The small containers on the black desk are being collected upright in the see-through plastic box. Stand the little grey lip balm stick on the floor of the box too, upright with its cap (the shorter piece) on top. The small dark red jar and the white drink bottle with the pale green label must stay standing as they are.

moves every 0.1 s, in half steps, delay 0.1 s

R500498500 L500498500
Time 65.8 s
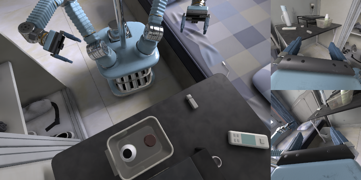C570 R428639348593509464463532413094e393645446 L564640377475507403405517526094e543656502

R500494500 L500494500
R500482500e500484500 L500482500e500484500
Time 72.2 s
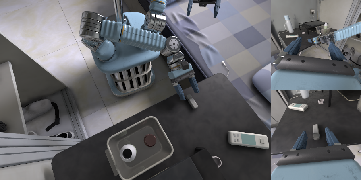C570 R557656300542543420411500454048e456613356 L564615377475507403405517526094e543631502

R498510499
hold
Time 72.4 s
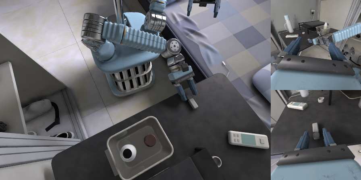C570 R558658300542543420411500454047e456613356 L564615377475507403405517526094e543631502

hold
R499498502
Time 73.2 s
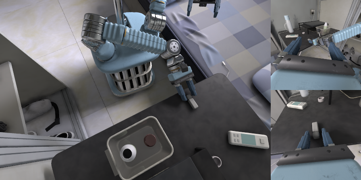C570 R558659300542542419411500454034e456613356 L564615377475507403405517526094e543631502

hold
hold
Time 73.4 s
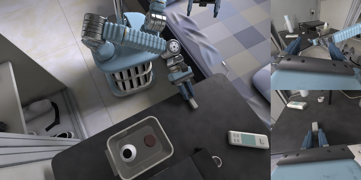C570 R558659300542542419411500454022e456613356 L564615377475507403405517526094e543631502

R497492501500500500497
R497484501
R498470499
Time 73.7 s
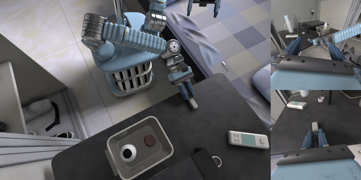C570 R558659300542542419411500454022e456613356 L564615377475507403405517526094e543631502

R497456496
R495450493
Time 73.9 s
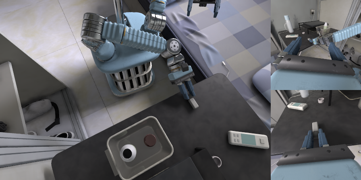C570 R558656300542542419411500454022e456613356 L564615377475507403405517526094e543631502

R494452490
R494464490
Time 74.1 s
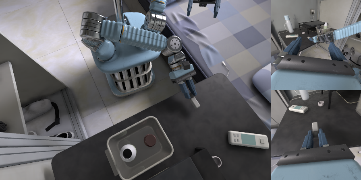C570 R557650299542542419411500454022e454612357 L564615377475507403405517526094e543631502

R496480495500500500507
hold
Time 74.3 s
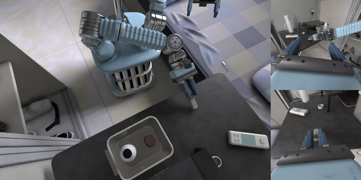C570 R557648298542542419411500454022e454612357 L564615377475507403405517526094e543631502

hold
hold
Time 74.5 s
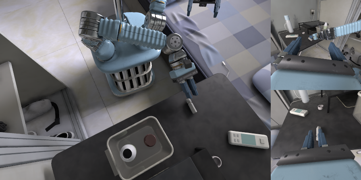C570 R557647298541542420411500454019e454611357 L564615377475507403405517526094e543631502

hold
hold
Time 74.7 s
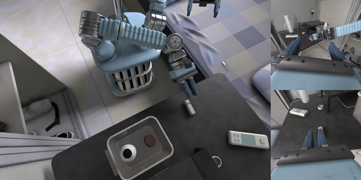C570 R557647298541542419411500454019e454611357 L564615377475507403405517526094e543631502

R496498500500500500537
R490504493500504500500
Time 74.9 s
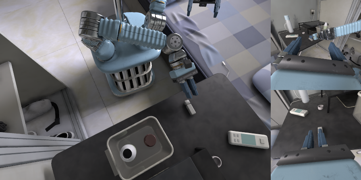C570 R557647298541542419411500454019e454611357 L564615377475507403405517526094e543631502

R485512485500506500500
R483520484500506500500
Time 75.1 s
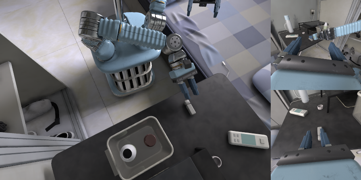C570 R556648297541542419411500455038e454611357 L564615377475507403405517526094e543631502

R486522488501506498500
R492514494
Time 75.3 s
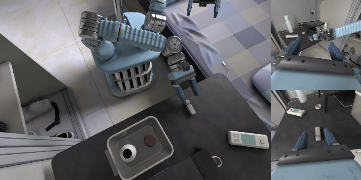C570 R555650295539543418410500457056e454612356 L564615377475507403405517526094e543631502

hold
hold
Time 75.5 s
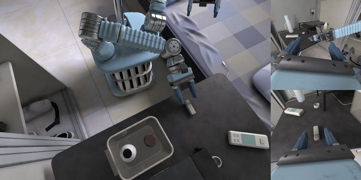C570 R554652295538543418409500458056e454612356 L564615377475507403405517526094e543631502

hold
R499506497498500499490
R503516495497502501500
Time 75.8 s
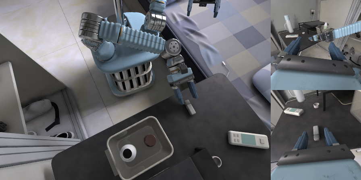C570 R554652295538543418409500458056e454612356 L564615377475507403405517526094e543631502

R503524495
R502524496500502500500
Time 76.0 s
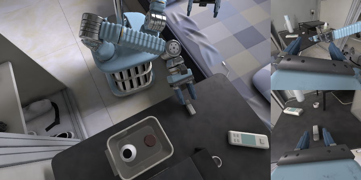C570 R554654294537542417409500459046e455613355 L564615377475507403405517526094e543631502

R499518497
R499512497
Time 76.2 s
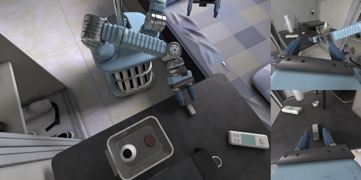C570 R555657293537542417409500460046e456614355 L564615377475507403405517526094e543631502

hold
hold
